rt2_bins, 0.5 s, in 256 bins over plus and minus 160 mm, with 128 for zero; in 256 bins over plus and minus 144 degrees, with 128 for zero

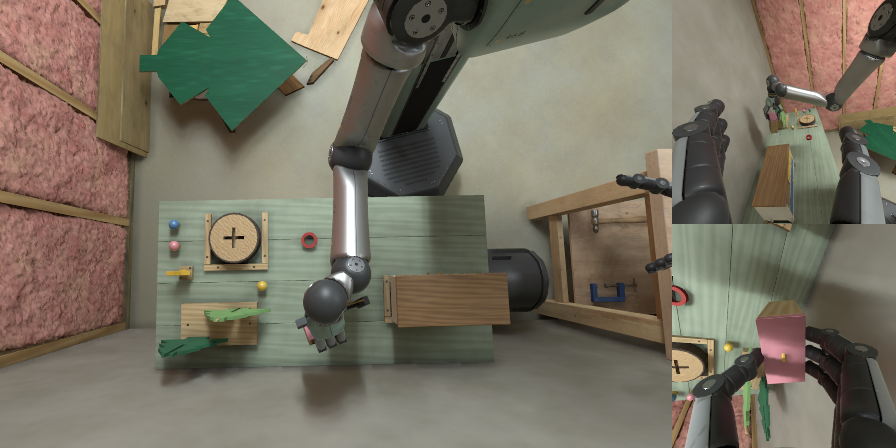R 563 -516 279, 27 -12 -95, 96 14 26, 43, tips 0 -31 144, 23 30 146, 0 30 146, -23 30 146. L 498 53 558, -13 -99 -7, -94 14 -32, 126, tips 0 76 145, 23 -74 147, 0 -74 147, -23 -74 147. Base. Camera 441 -456 1190, -10 3 -99, 25 97 0

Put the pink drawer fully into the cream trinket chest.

0 89 200 147 134 106 103 198 128 128 128 128 128 128 128 128 128 128 128 128 128 128 128 128 128 128 0 128 128 128 128 128 128 128 128 128 128 128 128 128 128 128
